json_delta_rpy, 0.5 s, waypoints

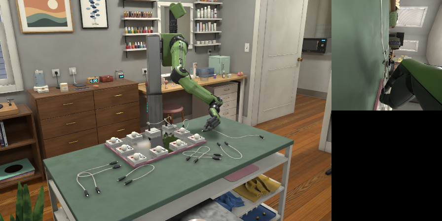R 123 -710 876, -77 -36 -52, 35 -93 13, 1, tips 17 36 124, 16 60 125, 7 45 64, -10 43 57. Base. Camera -254 -2058 1415, 11 95 -29, 99 -12 -2

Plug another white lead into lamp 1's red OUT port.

{"arm": {"position": {"x": 1.7, "y": -2.2, "z": 3.4}, "rotation": {"roll": -0.4, "pitch": -0.3, "yaw": -0.6}, "grip": 0.00, "thumb": {"thumb_x": 0.0, "thumb_y": 4.0, "thumb_z": -1.0}, "index": {"index_x": 1.0, "index_y": -5.0, "index_z": -0.9}, "middle": {"middle_x": 0.0, "middle_y": -1.0, "middle_z": 2.0}, "ring": {"ring_x": 0.0, "ring_y": -1.0, "ring_z": 1.7}}, "base": {"forward": -0.1, "left": 0.0, "turn_left": 0.0}}
